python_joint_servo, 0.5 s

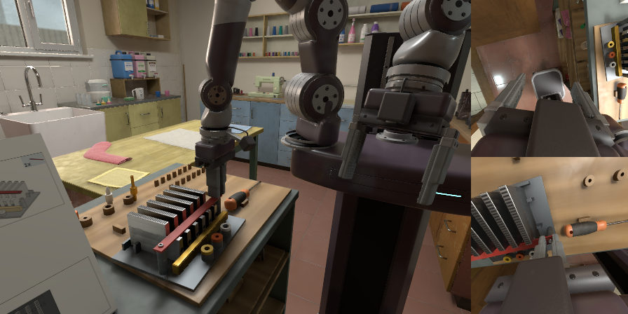R joints 51 3 34 131 0 13 40, 201 -364 88, 0 0 -100, -100 1 0, 14. L joints -50 -7 21 124 -17 28 41, 288 -39 214, 27 -11 -96, -40 -92 0, 94. Torso joints 739. Base. Camera 678 -71 365, -84 -43 -33, -46 89 1
right.servo_j([0.889, 0.047, 0.587, 2.285, -0.007, 0.220, 0.703])
right.gripper.move(0.014)
left.servo_j([-0.879, -0.114, 0.361, 2.159, -0.298, 0.487, 0.716])
left.gripper.move(0.094)
torso.move(0.739)
base.move(0.000, 0.000, 0.000)

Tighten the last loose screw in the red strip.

right.servo_j([0.894, 0.046, 0.589, 2.283, 0.013, 0.221, -0.376])
